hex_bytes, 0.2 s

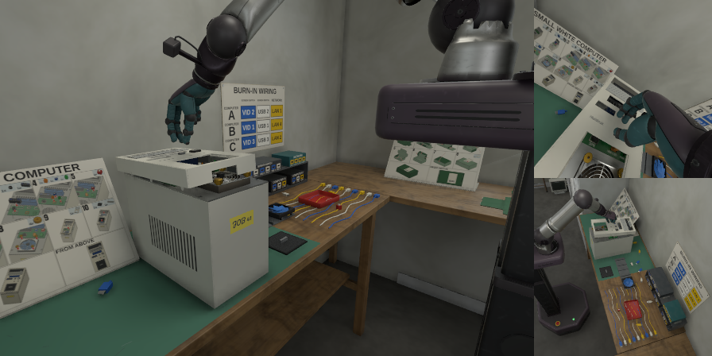R -194 83 664, -10 99 -4, -76 -5 65, 17, tips 15 33 125, 24 67 126, 6 62 126, -10 40 66, -21 39 60. Base. Camera 422, 0 26 97, 100 0 0

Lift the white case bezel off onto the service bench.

7F781E8138247D281F29B8016D67F18019237FC7FC9127FB800800800800800800800800800
